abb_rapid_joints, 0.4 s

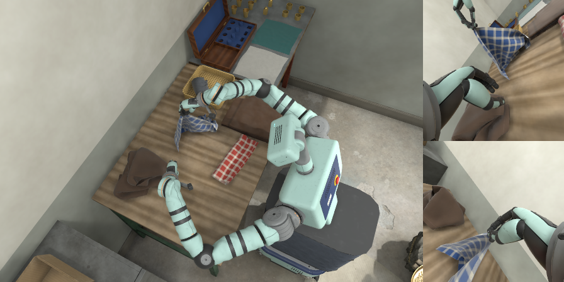R joints 118 43 -48 81 87 -93 68, 689 -6 1060, 30 13 -95, 88 35 33, 0, tips 12 42 102, 16 47 104, 4 33 101. L joints 80 71 -28 95 122 -78 7, 637 203 929, 15 -21 -97, -56 79 -26, 22, tips 13 -22 105, 18 -57 105, 4 -56 105. Torso joints 75. Base. Camera 185 601 2148, 27 -43 -86, -89 -45 -5
T_ROB_R: MoveAbsJ [118.2,42.9,-48.1,81.0,87.4,-93.1,68.2], vmax, fine, tool0;
T_ROB_R: g_MoveTo 0.0;
T_ROB_R: Set_thumb [11.9,41.8,101.7];
T_ROB_R: Set_index [16.2,47.3,104.0];
T_ROB_R: Set_middle [4.0,33.5,100.9];
T_ROB_L: MoveAbsJ [80.2,71.1,-27.8,94.9,122.0,-78.2,6.9], vmax, fine, tool0;
T_ROB_L: g_MoveTo 21.6;
T_ROB_L: Set_thumb [12.9,-22.2,104.6];
T_ROB_L: Set_index [17.8,-56.6,105.3];
T_ROB_L: Set_middle [3.5,-56.3,105.3];
Set_torso [74.6];
Set_base [0.0,0.0,0.0];

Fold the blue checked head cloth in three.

T_ROB_R: MoveAbsJ [121.0,41.2,-45.9,73.4,86.7,-90.1,60.1], vmax, fine, tool0;
T_ROB_R: Set_thumb [17.1,65.9,86.6];
T_ROB_R: Set_index [16.9,30.0,95.5];
T_ROB_R: Set_middle [4.6,30.3,98.9];
T_ROB_L: Set_thumb [13.0,-22.3,104.6];
T_ROB_L: Set_index [18.1,-57.4,105.5];
T_ROB_L: Set_middle [3.8,-55.9,105.9];
Set_base [0.0,0.2,0.0];
